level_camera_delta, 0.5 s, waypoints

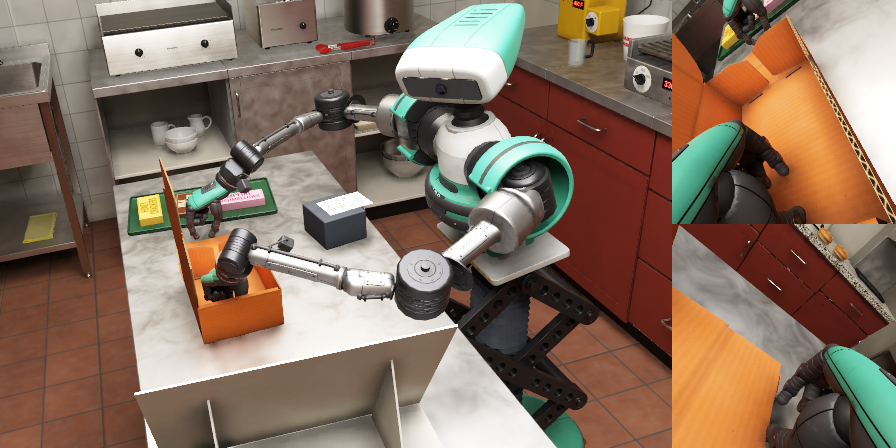R -370 824 1543, -13 99 3, -97 -12 -23, 10, tips 13 29 124, 16 64 125, 6 44 74, -10 40 66, -22 39 59. L -252 824 1207, -2 100 0, 48 1 -88, 20, tips 15 -23 124, 15 -71 125, 7 -43 75, -10 -40 66, -21 -39 60. Base. Camera 842, -3 47 88, 100 6 0

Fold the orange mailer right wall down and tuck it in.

R499502494506507465503t513497500i500500500m500500500r500500501l500500500 L502521497501500498503t505504501i500500501m500500500r500500500l500500500 B500500500
